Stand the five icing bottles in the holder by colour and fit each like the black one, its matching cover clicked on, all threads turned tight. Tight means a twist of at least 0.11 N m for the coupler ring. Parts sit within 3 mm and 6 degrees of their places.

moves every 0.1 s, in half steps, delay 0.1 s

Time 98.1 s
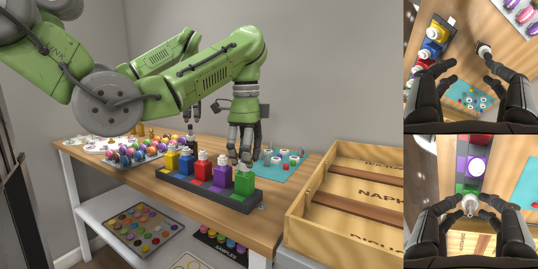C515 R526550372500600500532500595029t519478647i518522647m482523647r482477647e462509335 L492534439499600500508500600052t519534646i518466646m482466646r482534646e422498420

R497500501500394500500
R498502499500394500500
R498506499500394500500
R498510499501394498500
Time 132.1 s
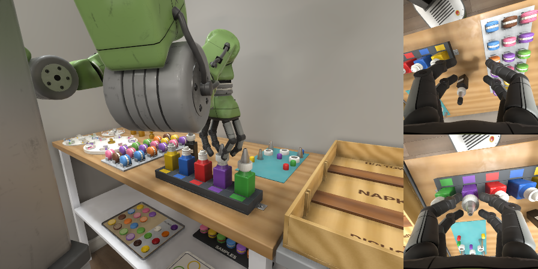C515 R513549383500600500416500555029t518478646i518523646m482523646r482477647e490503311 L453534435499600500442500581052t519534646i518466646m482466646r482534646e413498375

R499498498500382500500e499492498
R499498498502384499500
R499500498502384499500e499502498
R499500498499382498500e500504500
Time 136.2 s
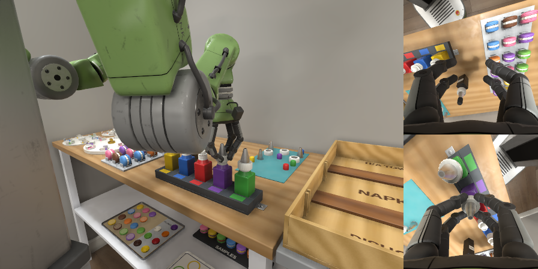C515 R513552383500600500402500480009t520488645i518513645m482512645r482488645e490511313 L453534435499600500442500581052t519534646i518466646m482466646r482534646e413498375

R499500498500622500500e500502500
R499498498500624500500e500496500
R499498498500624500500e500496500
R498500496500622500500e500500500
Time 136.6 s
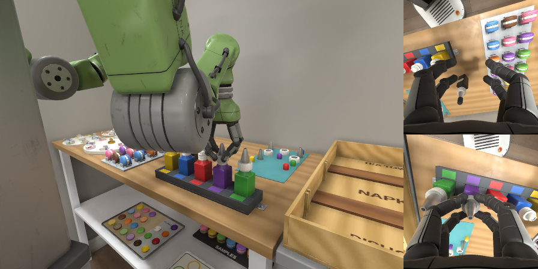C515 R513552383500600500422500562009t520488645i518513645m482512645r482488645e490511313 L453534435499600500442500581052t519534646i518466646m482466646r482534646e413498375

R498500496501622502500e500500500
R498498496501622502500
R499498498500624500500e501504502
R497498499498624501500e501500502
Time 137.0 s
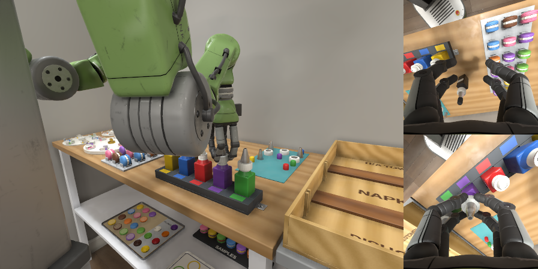C515 R513552383500600500497500600009t520488645i518513645m482512645r482488645e490512313 L453534435499600500442500581052t519534646i518466646m482466646r482534646e413498375

R497500497501622502500e500496500
R497500497501622502500
R498498496500624500500
R499498498500614500500
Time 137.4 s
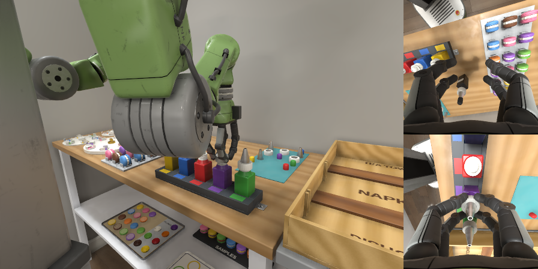C515 R513552383500600500575500566009t520488645i518513645m482512645r482488645e490514313 L453534435499600500442500581052t519534646i518466646m482466646r482534646e413498375

R497498499500574500500
Re500500500
hold
R499498498501500502500
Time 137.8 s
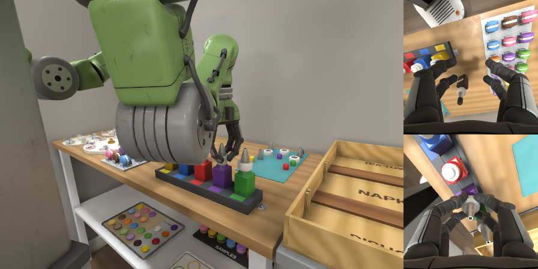C515 R513552383500600500592500539009t520488645i518513645m482512645r482488645e491515313 L453534435499600500442500581052t519534646i518466646m482466646r482534646e413498375

hold
R499498498500500500500
hold
hold
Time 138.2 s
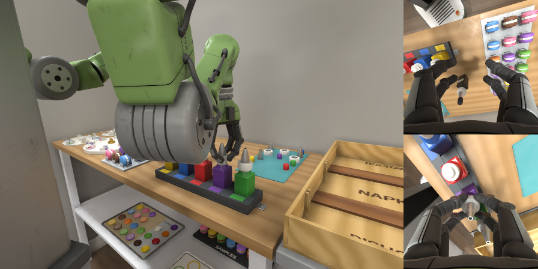C515 R513552383500600500592500539009t520488645i518513645m482512645r482488645e490515314 L453534435499600500442500581052t519534646i518466646m482466646r482534646e413498375

R497498499i500473485r500528484
R497498499500498500500t499511494i500480490m500481490r500520490
R497498499500496500500t499499500i500496498m500497498r500503498
R497498499500494500500t499490502i500508501m500509501r500491501
R499498498501482502500t499490502i500510502m500511502r500490501
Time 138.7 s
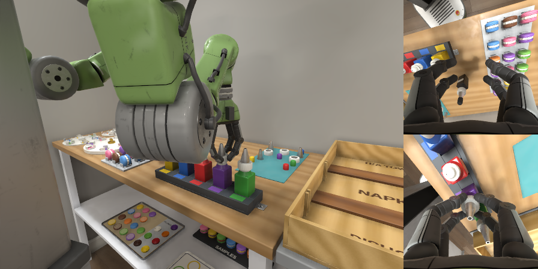C515 R513552383500600500591500541014t519485646i518515645m482513645r482485646e491515314 L453534435499600500442500581052t519534646i518466646m482466646r482534646e413498375

R499498498501466502500t499490501i500510502m500512502r500490501
R499494498500440500500t499495500i500508501m500509501r500494500
R499490498500418500500t500499500i500502500m500503500r500499500
R499488498502400499500t500501500i500499500m500499500
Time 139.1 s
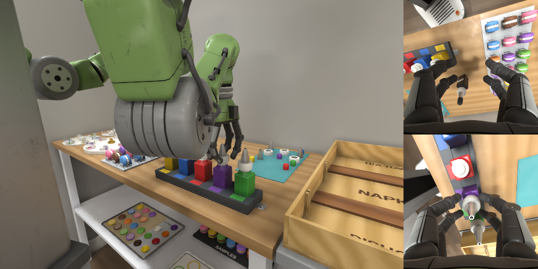C515 R513551383499600500569501573033t518476647i518525647m482525647r482476646e490512314 L453534435499600500442500581052t519534646i518466646m482466646r482534646e413498375

R498492496502390499500t500502500
R497496497500384500500
R499496498500382500500
R499498498500382500500
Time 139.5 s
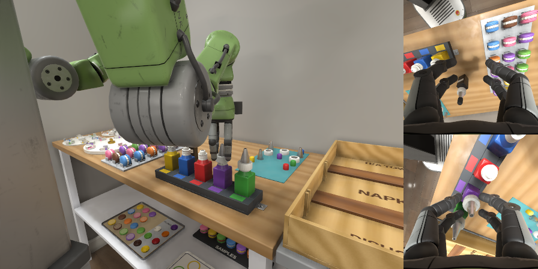C515 R512550383499600500495500600029t518478647i518523647m482523647r482477646e490508313 L453534435499600500442500581052t519534646i518466646m482466646r482534646e413498375

R499498498502382499500
R497500499502384499500
R499500498499384498500
R499498498499382498500
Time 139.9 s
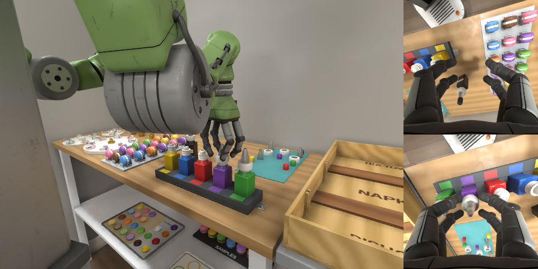C515 R512550383500600500423500564029t518478647i518523647m482523647r482477646e490504312 L453534435499600500442500581052t519534646i518466646m482466646r482534646e413498375

R499498498500382500500
R499500498500382500500e499496498
R499500498500382500500
R499498498502382499500e499500498
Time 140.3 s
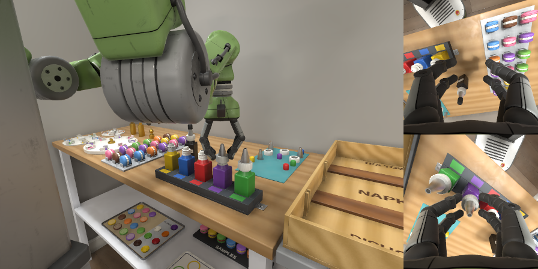C515 R513550383500600499401500485029t518478647i518523647m482523647r482477646e490502311 L453534435500600500442500581052t519534646i518466646m482466646r482534646e413498375

R499498498502382499500e499500498
R499498498500384500500e500504500
R499498498500384500500e501500502
R499500498500382500500e500500500
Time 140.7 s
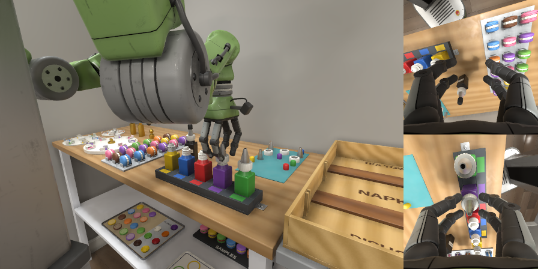C515 R513550383500600500445500417029t518478647i518523647m482523647r482477646e490502311 L453534435499600500442500581052t519534646i518466646m482466646r482534646e413498375

R499500498502382499500e499500498
R499500498502382499500e500500500
R499498498500382500500e500502500
R497498499500382500500e501500502
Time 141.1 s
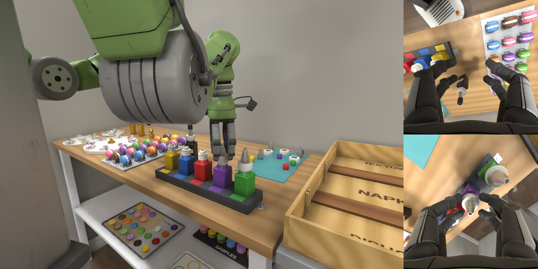C515 R513550383500600500525500403029t518478647i518523647m482523647r482477646e490502311 L453534435499600500442500581052t519534646i518466646m482466646r482534646e413498375

R497500499500382500500e500500500
R499502498502382499500e499502498
R499504498502382499500
R499508498500384500500
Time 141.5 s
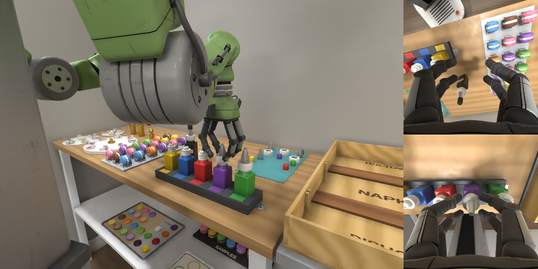C515 R512550383500600500589500454029t518478647i518523647m482523647r482477646e490502311 L453534435499600500442500581052t519534646i518466646m482466646r482534646e413498375

R499510498500390500500
R499506498500428500500
hold
hold
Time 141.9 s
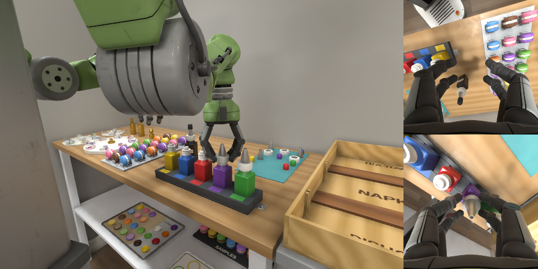C515 R512552383500600500600500505029t518478647i518523647m482523647r482477646e490500310 L453534435499600500442500581052t519534646i518466646m482466646r482534646e413498375

R499500498
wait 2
Rt500505500i500494500m500494500r500505500
R499500498502502499500
R499500498502508499500t500505500i500494500m500494500
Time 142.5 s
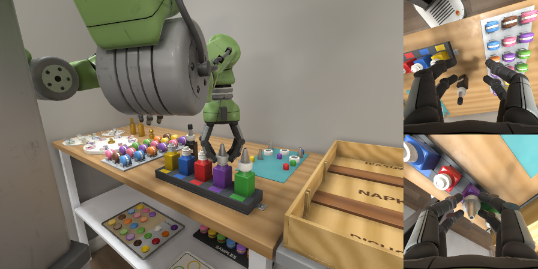C515 R513552383500600500600500504022t518481647i518519647m482519647r482480646e489500310 L453534435499600500442500581052t519534646i518466646m482466646r482534646e413498375

R499500498500514500500t500505500i500494500m500494500r500505500
R499500498500532500500t500505500i500494499m500494499r500505500
R499500498500552500500t500501500i500497499m500499499
R499500498500582500500t500504498i500493497m500493497r500505498
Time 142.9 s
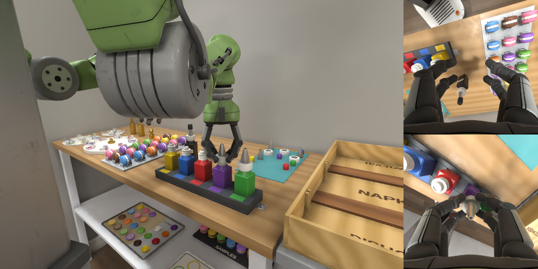C515 R513552383500600500598500482015t518484647i518516647m482517647r482484647e489501310 L453534435499600500442500581052t519534646i518466646m482466646r482534646e413498375

R499500498500606500500t500513494i500481492m500480492r500516493
R499500498500620500500t500521490i500471485m500469485r500527486
R499498498500622500500t500523489i500468482m500467482r500530483
R499498498500622500500i500470483
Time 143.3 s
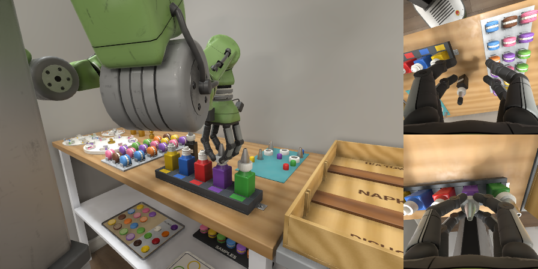C515 R513552383500600500556500417007t520488645i518511646m482512646r482486646e490506311 L453534435499600500442500581052t519534646i518466646m482466646r482534646e413498375

R499498498500622500500t499519490m500471483r500529484
R499500498500624500500
R497500499500624500500
R498498501498622501500
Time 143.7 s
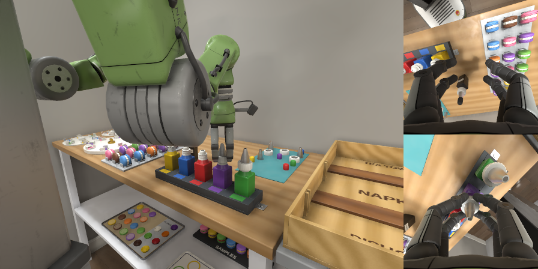C515 R513552383500600500472500404006t520489645i518511646m482512646r482486645e490510312 L453534435499600500442500581052t519534646i518466646m482466646r482534646e413498375

R500498500500622500500
R499498498500622500500e501506502
R499500498500622500500e499496498
R499500498500622500500e500494500
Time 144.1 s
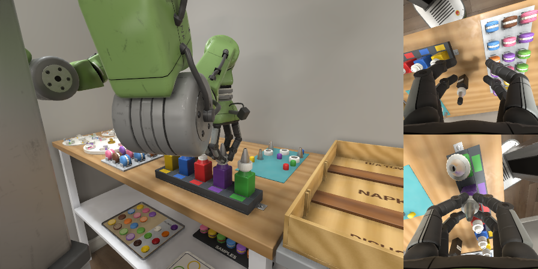C515 R513552383500600499409500459006t520490645i518511646m482512646r482486645e490512313 L453534435499600500442500581052t519534646i518466646m482466646r482534646e413498375

R499500498500622500500
R499498498500622500500e500504500
R499498498500624500500e499500498
R498500496500622500500e499498498
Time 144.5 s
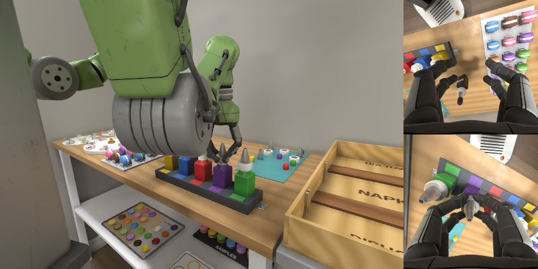C515 R513552383500600500410500544006t520490645i518511646m482512646r482486645e490512313 L453534435499600500442500581052t519534646i518466646m482466646r482534646e413498375

R498500496500622500500e499502498
R498498496500624500500e500502500
R499498498500624500500e500502500
R499498498501622502500e500500500
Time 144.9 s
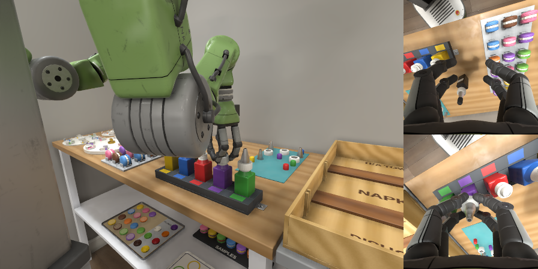C515 R513553383500600500476500597006t520490645i518511646m482512646r482486645e490513313 L453534435499600500442500581052t519534646i518466646m482466646r482534646e413498375

R499498498501622502500e500500500
R498498496500622500500e500500500
R497500497500624500500
R497500499500624500500
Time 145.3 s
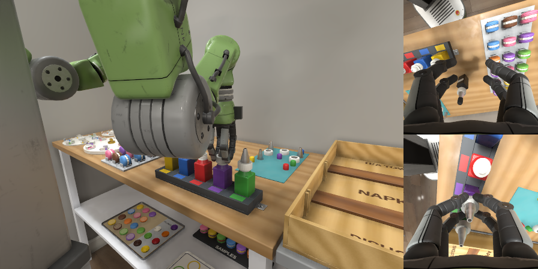C515 R513553383500600500559499581006t520489645i518511646m482512646r482486645e490514313 L453534435499600500442500581052t519534646i518466646m482466646r482534646e413498375

R499500498501614502500
R499498498501574502500
R497498499500530500500
R497498499
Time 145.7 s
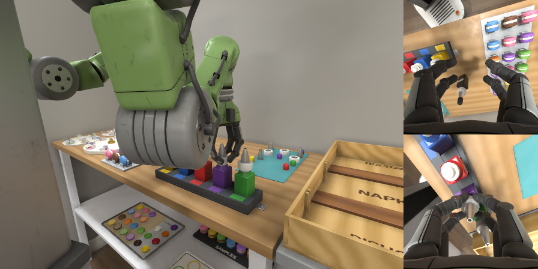C515 R513553383500600500592500538006t520490645i518511646m482512646r482486645e491516314 L453534435499600500442500581052t519534646i518466646m482466646r482534646e413498375

hold
Ri500472484m500471484r500529485
R499496498t499511494i500480489m500480489r500521490
R499494498501498502500t499498499i500497497m500497497r500505497
R497496497501496502500t499489502i500510501m500509501r500493501
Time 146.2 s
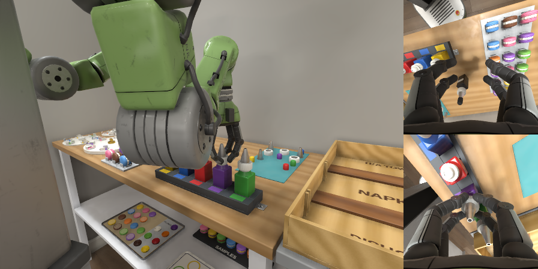C515 R513553383500600500592499539006t520489645i518511645m482512646r482486646e491516314 L453534435499600500442500581052t519534646i518466646m482466646r482534646e413498375

R497498497500492500500t499488502i500512501m500511501r500491501
R498498496500482500500t498489502i500513502m500511502r500491502
R499498498500466500500i500508501m500507501r500495501
R499494498500442500500t499499500i500502500m500502500r500499500
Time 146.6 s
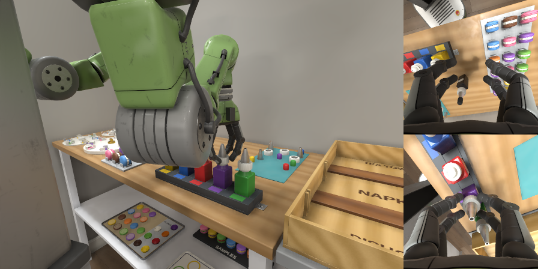C515 R513552383500600500588500547030t519476647i518523646m482523647r482477647e490515314 L453534435499600500442500581052t519534646i518466646m482466646r482534646e413498375

R499490498500418500500t500502500i500499500m500499500
R499488498499402498500i500498500
R499492498499394498500
R499496498500390500500
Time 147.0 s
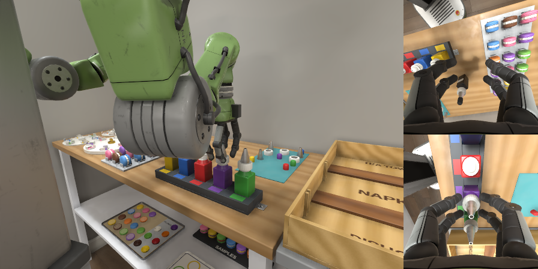C515 R513551383500600500546500589030t518477647i518523647m482523647r482477647e490512313 L453534435499600500442500581052t519534646i518466646m482466646r482534646e413498375

R499498498500390500500
R499498498500390500500
R497498499500390500500
R497498499500388500500
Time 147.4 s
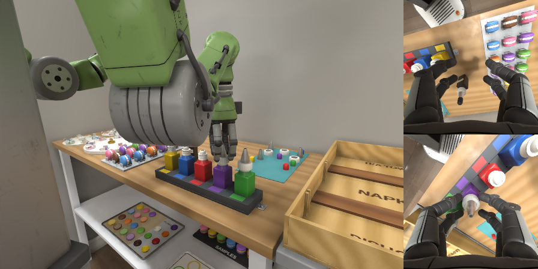C515 R513550383500600500470500595029t518478647i518523647m482523647r482477647e490508312 L453534435499600500442500581052t519534646i518466646m482466646r482534646e413498375

R499500498500390500500
R498500496500390500500
R498500496502390499500
R499500498502388499500
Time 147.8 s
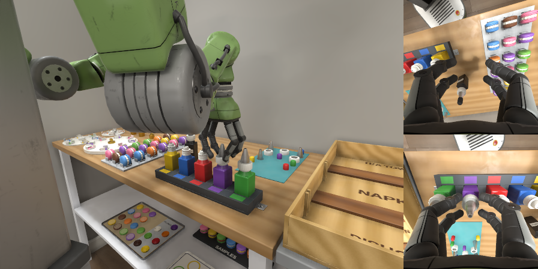C515 R512550383500600499411500546029t518478647i518523647m482523647r482477647e490504311 L453534435499600500442500581052t519534646i518466646m482466646r482534646e413498375

R499504498500390500500e498492496
R499508498500390500500e499500498
R499510498500398500500e499504498
R499506498502432499500e499502498
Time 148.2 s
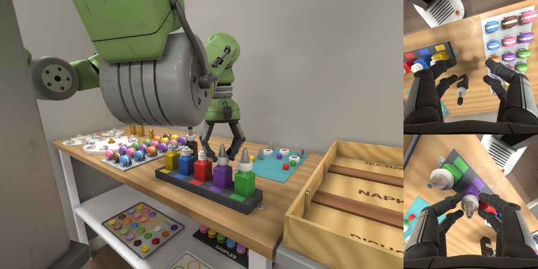C515 R512552383500600500405500470029t518478647i518523647m482523647r482477647e490503311 L453534435499600500442500581052t519534646i518466646m482466646r482534646e413498375

hold
R499500498
R499500498500500500500
hold
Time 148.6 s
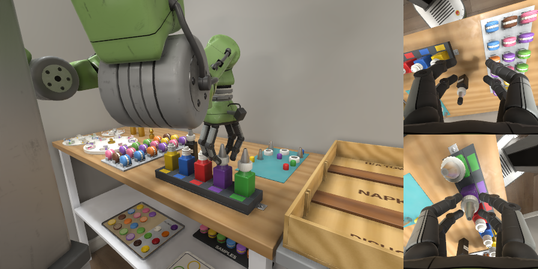C515 R513552383500600500413500451029t518478647i518523647m482522647r482477647e490503310 L453534435499600500442500581052t519534646i518466646m482466646r482534646e413498375

hold
R499500498t500503500i500497500m500497500r500503500
R499502498500504500500t500506500i500495500m500495500r500505500
R499502498500508500500i500495500m500495500
R499500498499516498500t500506500i500495500m500494500r500505500
R499498498500532500500t500501500i500495500m500494500r500505500
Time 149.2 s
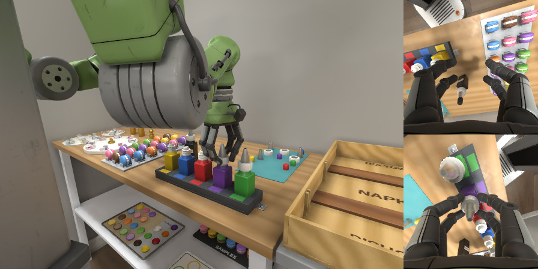C515 R513553383500600500411500454019t518483647i518518647m482518647r482481647e490504311 L453534435499600500442500581052t519534646i518466646m482466646r482534646e413498375

R500498500500550500500i500495500m500494500r500505500
R500500500500572500500i500495500m500500499r500501500
R499500498500590500500t500507498i500494498m500492497r500507498
R499500498500598500500t500516494i500483492m500480491r500519492
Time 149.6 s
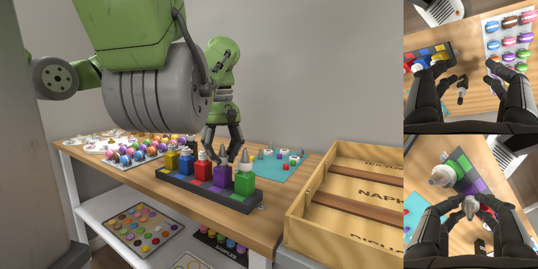C515 R513553383500600500400500494016t518482647i518515647m482516647r482484647e490507311 L453534435499600500442500581052t519534646i518466646m482466646r482534646e413498375

R499500498500600500500t500523489i500472485m500469484r500530484
R499498498500598500500t500523488i500470482m500468482r500531482
R499498498500596500500i500471484m500470483r500529483
R499498498500582500500t499519490r500529484
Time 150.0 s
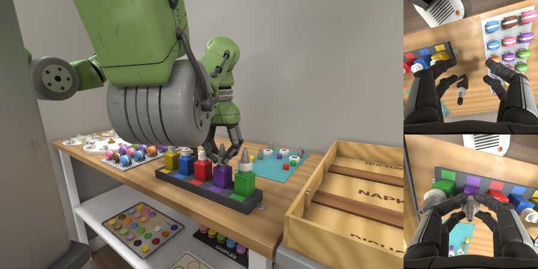C515 R513553383500600500420500560007t520489645i518512645m482512646r482487646e490511312 L453534435499600500442500581052t519534646i518466646m482466646r482534646e413498375

R499498498500564500500
R499498498500544500500t498512494i500480490m500478489r500521490
R498498496500530500500t498514493i500477488m500476488r500523488
R498498496500524500500t498516492i500475486m500473486r500526486
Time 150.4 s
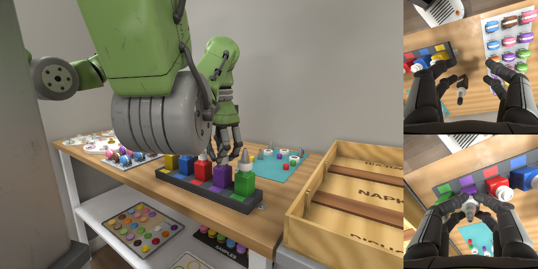C515 R513553383500600500451500587007t520489645i518512645m482513646r482487646e490512313 L453534435499600500442500581052t519534646i518466646m482466646r482534646e413498375

R499498498500522500500t499518490i500472484m500470483r500529484
R499498498500518500500
R498498496500512500500
R498498496500508500500
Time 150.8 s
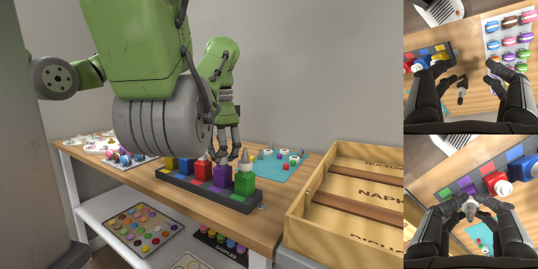C515 R513553383500600500463500593006t520490645i518512645m482512646r482487646e490513313 L453534435499600500442500581052t519534646i518466646m482466646r482534646e413498375

R499498498498508501500
R499498498498510501500
R498498496502498499500
R498498496502496499500
